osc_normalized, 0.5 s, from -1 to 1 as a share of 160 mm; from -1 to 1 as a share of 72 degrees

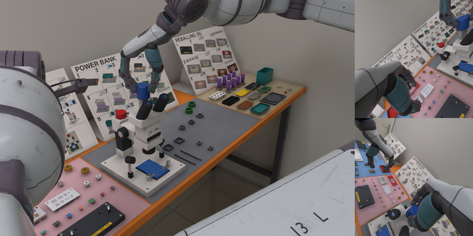R 716 133 298, 2 -2 -100, 86 50 1, 28, tips 21 34 153, 30 81 154, 5 83 155. L 726 419 225, 0 0 -100, -94 33 0, 42, tips 21 -27 153, 30 -89 155, 6 -89 154. Base. Camera 129 645 608, 59 -66 -47, -75 -66 -2

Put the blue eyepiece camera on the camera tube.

[-0.001, 0.000, -0.025, 0.000, 0.000, 0.000, 0.47, -0.009, -0.165, 0.045, 0.005, 0.103, 0.028, -0.006, 0.075, 0.025, 0.000, 0.000, 0.000, 0.000, 0.000, 0.000, 0.30, 0.000, 0.000, 0.000, 0.000, 0.000, 0.000, 0.000, 0.000, 0.000, 0.000, 0.000, 0.000]
